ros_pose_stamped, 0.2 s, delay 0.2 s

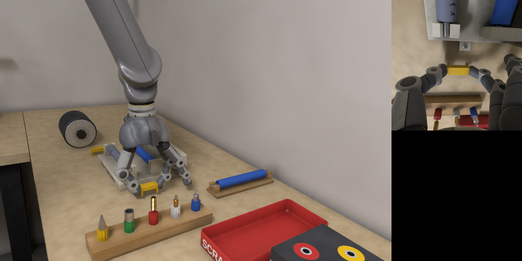R 426 -337 838, 3 -5 -100, 58 -81 6, 38, tips 0 -29 175, 30 99 175, 0 32 177, -30 95 177. Base. Camera -195 -474 1175, 95 4 -30, 6 -100 5
pose: {position: {x: 0.4260, y: -0.3366, z: 0.8383}, orientation: {x: 0.952, y: 0.304, z: 0.009, w: 0.030}}
gripper: {position: 0.0376}
thumb: {thumb_x: 0.0000, thumb_y: -0.0293, thumb_z: 0.1752}
index: {index_x: 0.0303, index_y: 0.0993, index_z: 0.1746}
middle: {middle_x: 0.0000, middle_y: 0.0317, middle_z: 0.1774}
ring: {ring_x: -0.0303, ring_y: 0.0947, ring_z: 0.1765}
base: {forward: 0.0000, left: 0.0000, turn_left: 0.000}

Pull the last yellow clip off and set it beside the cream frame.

pose: {position: {x: 0.4259, y: -0.3357, z: 0.8272}, orientation: {x: 0.952, y: 0.304, z: 0.010, w: 0.032}}
gripper: {position: 0.0231}
thumb: {thumb_x: 0.0000, thumb_y: 0.0005, thumb_z: 0.1628}
index: {index_x: 0.0303, index_y: 0.0977, index_z: 0.1755}
middle: {middle_x: 0.0000, middle_y: -0.0133, middle_z: 0.1564}
ring: {ring_x: -0.0303, ring_y: 0.0945, ring_z: 0.1767}
base: {forward: -0.0003, left: 0.0000, turn_left: 0.000}
